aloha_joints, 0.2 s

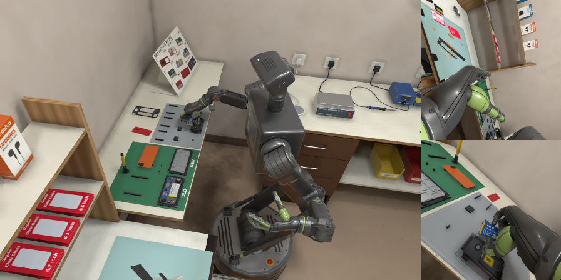R joints -24 35 28 135 43 -69 9, 356 -357 50, 19 6 -98, 98 0 19, 18, tips 17 24 107, 17 68 108, 6 45 63, -10 43 56, -22 42 51. L joints -37 -8 97 135 137 -88 57, 117 346 267, 57 -77 28, -81 -49 32, 96, tips 15 12 123, 21 -106 124, 4 -106 125, -13 -107 122, -28 -104 102. Torso joints 415. Base. Camera 372 950 1193, -8 -71 -70, -100 8 2
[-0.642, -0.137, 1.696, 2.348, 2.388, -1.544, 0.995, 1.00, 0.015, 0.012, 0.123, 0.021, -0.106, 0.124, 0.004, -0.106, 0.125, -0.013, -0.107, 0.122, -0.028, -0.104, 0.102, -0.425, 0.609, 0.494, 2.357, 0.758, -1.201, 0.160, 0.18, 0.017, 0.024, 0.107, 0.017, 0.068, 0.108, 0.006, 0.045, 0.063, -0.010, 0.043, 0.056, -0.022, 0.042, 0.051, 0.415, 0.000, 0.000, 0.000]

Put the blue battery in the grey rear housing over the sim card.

[-0.641, -0.136, 1.695, 2.349, 2.387, -1.543, 0.996, 1.00, 0.015, 0.012, 0.123, 0.021, -0.106, 0.124, 0.004, -0.106, 0.125, -0.013, -0.107, 0.122, -0.028, -0.104, 0.102, -0.466, 0.594, 0.576, 2.370, 0.749, -1.327, 0.279, 0.03, 0.017, 0.032, 0.103, 0.018, 0.059, 0.105, 0.006, 0.045, 0.063, -0.010, 0.043, 0.056, -0.022, 0.042, 0.050, 0.415, 0.000, 0.000, 0.000]
